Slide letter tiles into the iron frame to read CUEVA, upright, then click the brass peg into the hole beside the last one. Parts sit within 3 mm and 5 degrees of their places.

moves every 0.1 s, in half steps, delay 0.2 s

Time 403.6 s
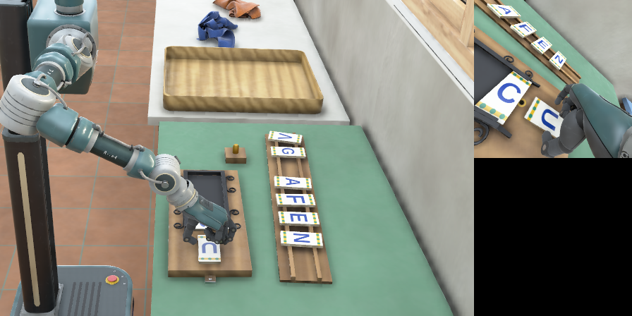C531 R499749569500600500600500505037t516511613i515583614m506544574r490540566l478539560e403661565

hold
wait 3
R497500503
R497502503
R499504504
R499504504
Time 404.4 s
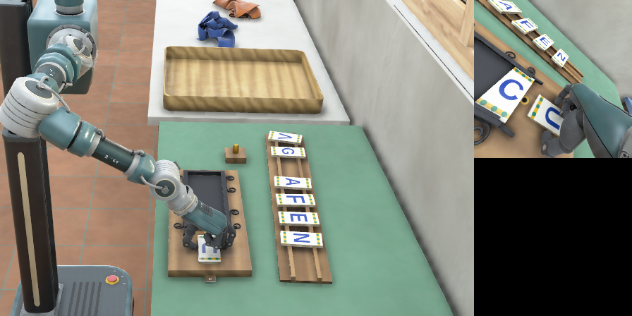C531 R499752569500600500600500505037t516511613i515583614m506544574r490540566l478539560e404663565

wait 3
Rt500501500
Rt499501500
hold
hold
R499504504t501505494i501494494
Rt502511494i502489494
R499504502t502509496i501493497
R499502504t499500501i499500501m500500499r500500499l501500499
Rt499501502i499499501m500500497r500500497l501501498
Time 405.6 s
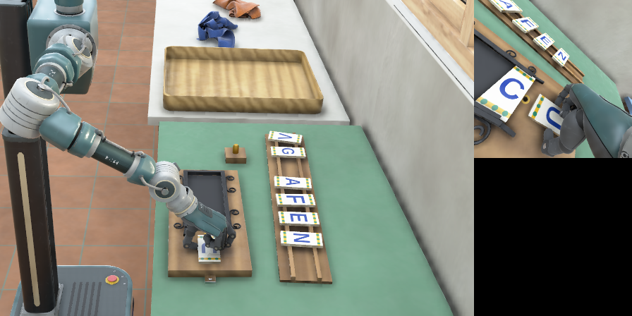C531 R499753569500600500600500505029t516516608i516577609m506544574r490540566l478539560e404663564

Rt500503499i500497497l501500497
Rm500500497r500500497
Rm500500497l500500498
R499502504t500504499i500497499r500501498
Rm500500498l500501499
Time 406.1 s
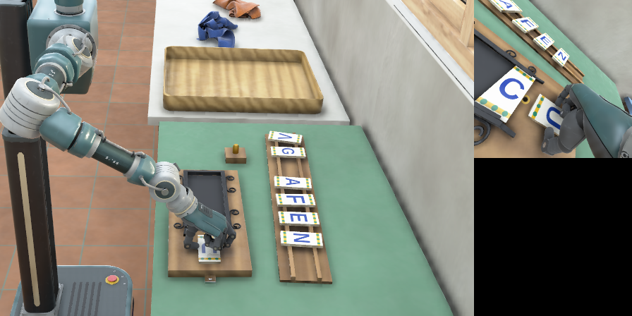C531 R499753569500600500600500505028t516517608i516576608m506544571r490540563l479539557e404663564

Rl500501499
hold
R499498504
hold
hold
Rt501505498i501495499
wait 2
R499496504
R499494504t499505499i501493499m500500499r500501498l500500499
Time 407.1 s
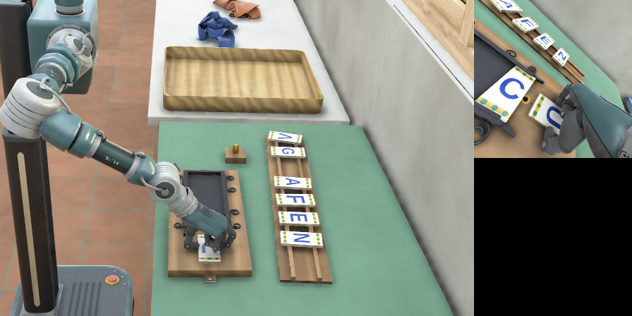C531 R499753569500600500600500505027t516518607i516577608m506544568r490541561l479540555e404663564

R499492502t499506498i501492498m500500498l500500498
R497488501
R497486501t500507498i501491497m500501498r499501498l500501498
R499480504
R499472504t500508498i501490497m500501497r500501498l500501498
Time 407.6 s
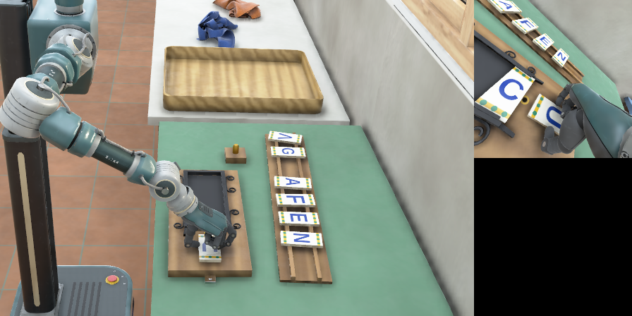C531 R499752569500600500600500505027t516518607i516577608m506544567r490542559l478540553e404663565

R499468504499492502500
R499468504499476502500
R499470504500460500500
R497472503500448500500
R498476506500442500500
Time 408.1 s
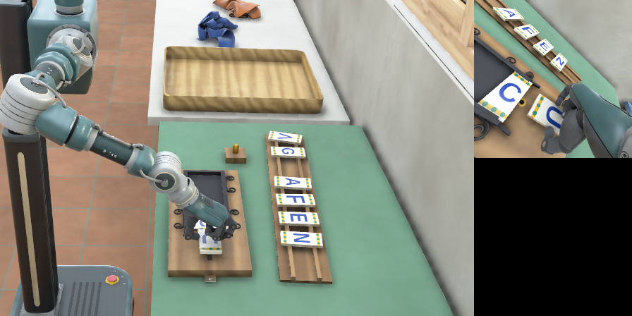C531 R499745570499600500599501512028t516518607i516577608m506545563r490543557l478541551e402661565

R499478508500440500500
R498480512500440500500
R497482514498442499500
R496490516498442499500
R494504517499442502500
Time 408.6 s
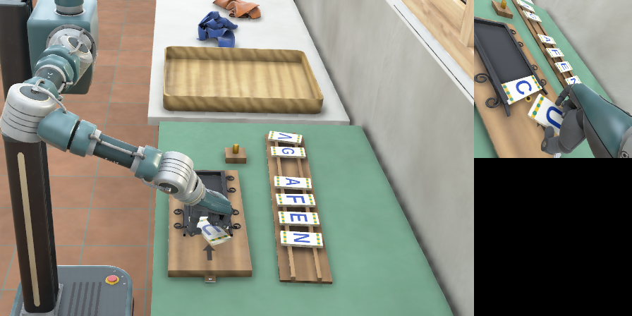C531 R498739571500600500582500558028t516518607i516577608m506545563r490543557l478541551e404666564

R495512513499442502500
R497518509499442502500t499508498m500500499r499500499
R498518506500442500500
R498520506500442500500
R497520503499444502500
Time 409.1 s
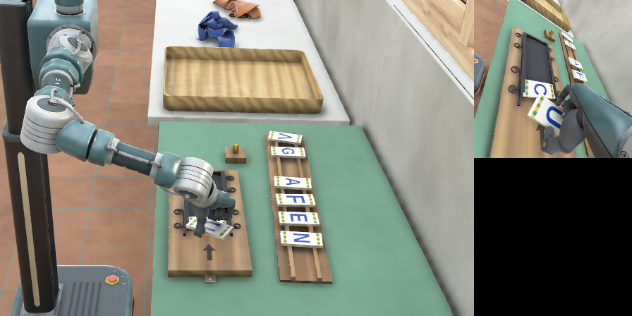C531 R498740574500600500547500588028t516518607i516577608m506545563r490543557l478541551e414672564

R497522501497446501500
R498526499497460501500
R498530499500480500500
R496526501
hold
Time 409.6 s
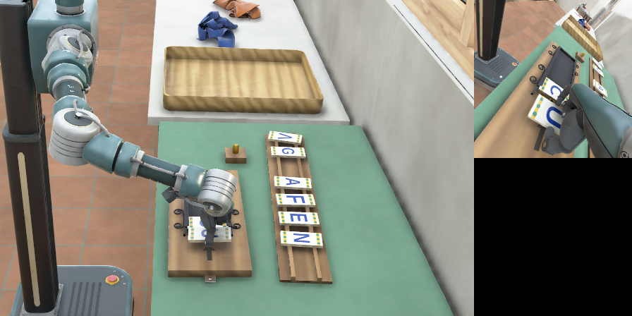C531 R498747574500600500497500600028t515518607i516577608m506545562r489543556l478541551e426680567

hold
R499496504498500499500
R499498502
hold
R497500501
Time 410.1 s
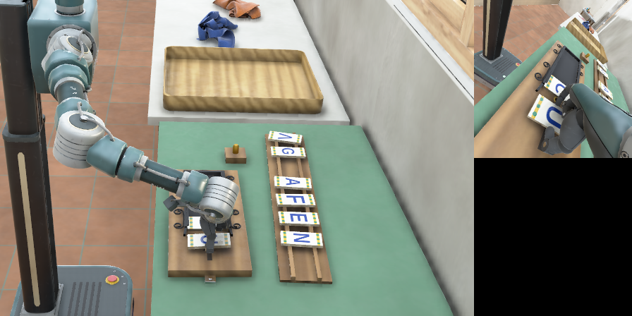C531 R498750574500600500494500600028t515518607i516577608m506545562r489543556l478541551e428681567

R496504505
R498506506
R498506506
R499504504
R497502503
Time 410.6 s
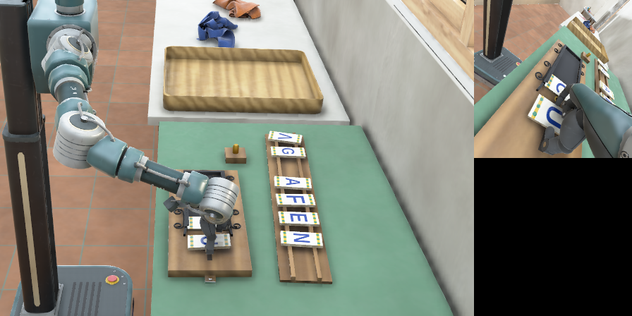C531 R498751574500600500494500600028t515518607i516577608m506545562r489543556l478541551e428681568

hold
hold
hold
R497496501t500504499i501495499
R499494502t501500500i500499500
Rt500499500i500501500
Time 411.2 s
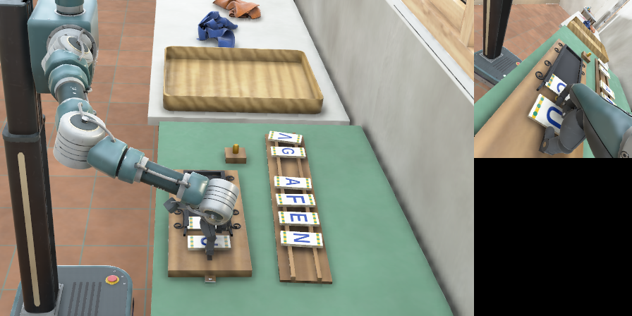C531 R498752574500600500494500600028t515518607i516577608m506545562r489543556l478541551e428682568

R498496506t500498500i500502500
R496498511502500501500t499497502i499503502m500500501r500500501
R494498521506500500500t499495505i499505506m500499505r500498504l500499501
R496498535508500501500i499504505m500498507r500499503l501498505
R496496545508500501500t500497503m500498508r501497504l501499504
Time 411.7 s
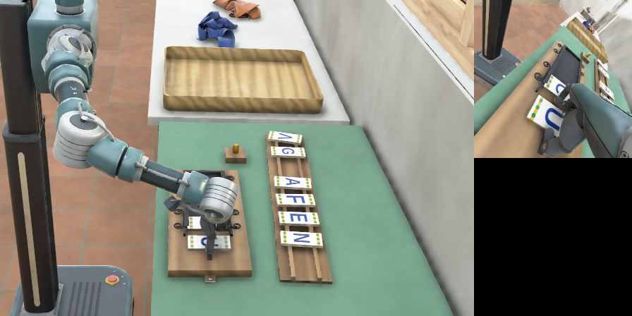C531 R498751575500600500495500600031t515516608i516579609m506545562r489543556l478541551e428682568

R496498554t499499502m500500506r501498504
R494500557m500501504l501498503
R495502556t500500502r500500502l501498503
R494502551503500499500t501501501m500500502r500500502
R496502541m500500501
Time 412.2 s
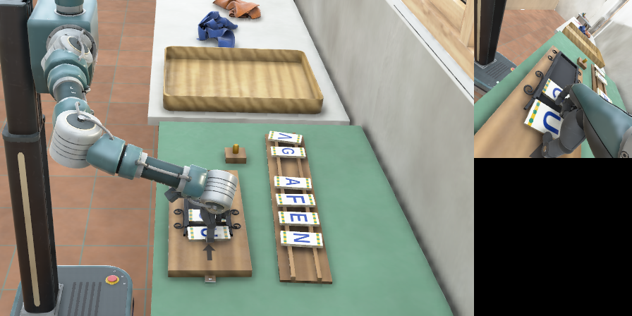C531 R497751587499600505495495600038t514510613i515582613m506544573r491539563l479539557e426681567

R495502532t501502500r500500502l500501501
R497504520
Rr499501501l500501501
hold
Rt499501500
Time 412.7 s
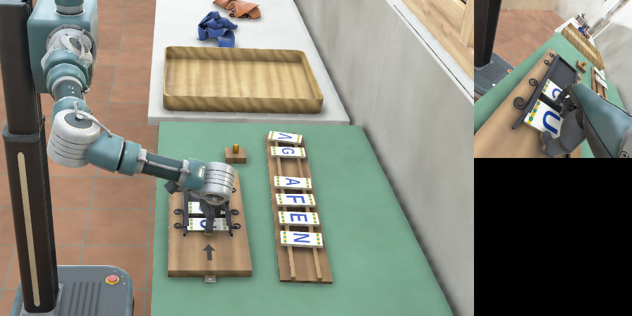C531 R497751594500600505495495600037t516511613i515582613m506544574r491539566l479539559e425681567

R499500504
R499486504
R499470504t499501500
R497452501
R497446501
R497450501
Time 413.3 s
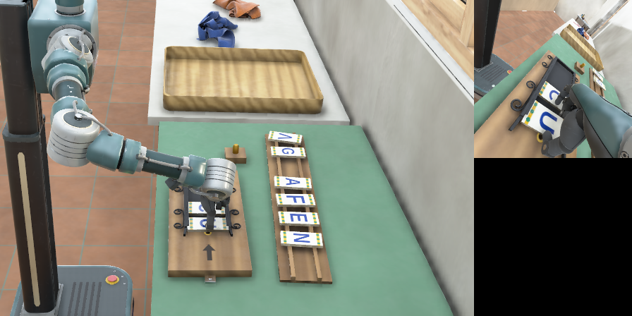C531 R497747595500600506494494600036t515512613i515582614m506544574r490540566l479539559e425680567

R499462502
R497478503
hold
hold
hold
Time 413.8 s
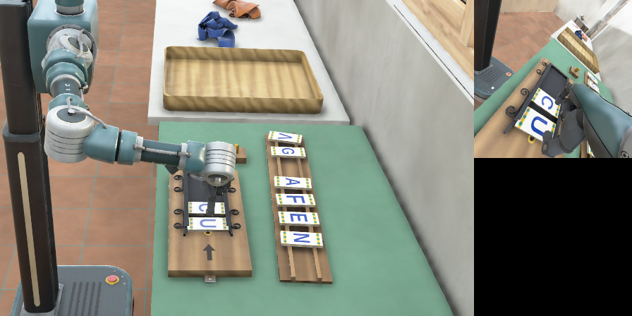C531 R496738595500600506494494600036t515512613i515583614m506544574r490540566l479539559e423678566

Rt500499500i500501501
R499498502t501495505i499506506
Rt501487510i499514510
Rt499481510i500519509
Rt500483505i502515504
Rt501490500
Rt501496499i501502500
hold
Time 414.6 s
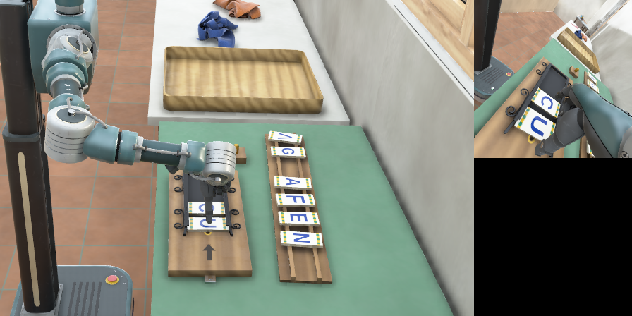C531 R497737595500600506494494600069t515490624i515605624m506544574r490540566l479539559e423678566

Rt499499500
hold
R507498505499500497500t499511501i499495501
R525496507498500493500i499489502
R548494513498502487500t500514501i500486501
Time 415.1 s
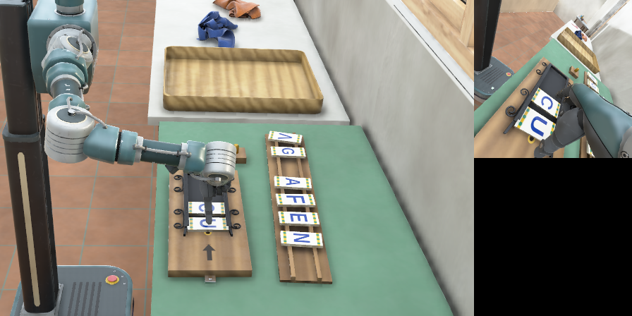C531 R497737595500600506494494600072t515488623i516606624m506544574r490540566l479539559e423678566

R569492516498502482500i500487500e541510510
R584490520499502480500i500489500e552512516
R594486521498504476500i500495500e555516520
R598490524499504474500t500501498i500497500
R598490524497504473500t500500499
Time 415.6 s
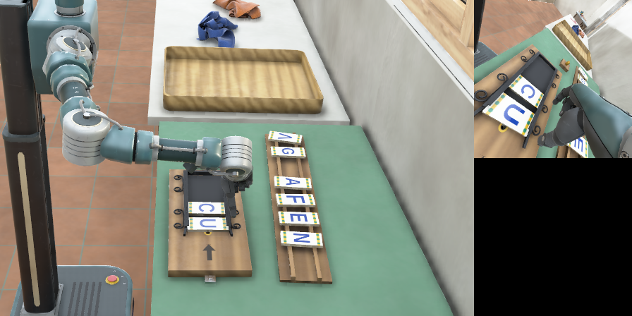C531 R514736598513599505495496600045t515505626i515586625m506544574r490540566l479539559e431680568

R600490523497504473500t500503500i500493500m500500499
R600488523497504473500t500502500i500499500m500500501
R594492523496502475500i500499500m500500501
R584500521497502478500t500504500i500503500
R562512516498502482500
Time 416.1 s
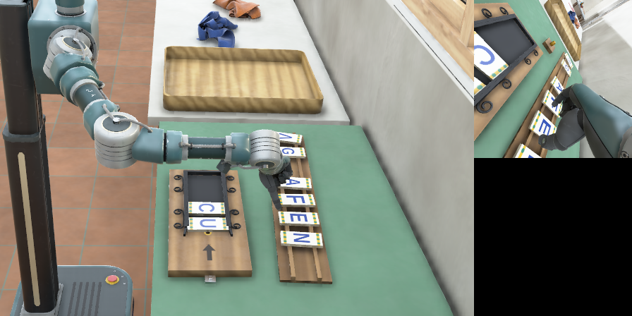C531 R538734603533595503498498600041t515506624i515581625m506544574r490540566l479539559e446685576

R539524510499502485500e521512518
R517524506498502489500
hold
hold
hold
